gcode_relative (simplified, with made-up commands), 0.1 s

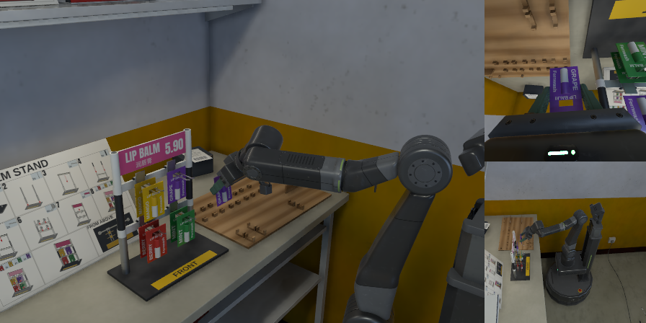R 512 8 159, 68 -10 -73, 7 99 -7, 59. Base. Camera -225 885 708, 56 -73 -38, -79 -61 1

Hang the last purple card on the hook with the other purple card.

G91 G1 X-11.3 Y18.9 Z3.0 A-0.1 B0.2 C-0.1 S55.2
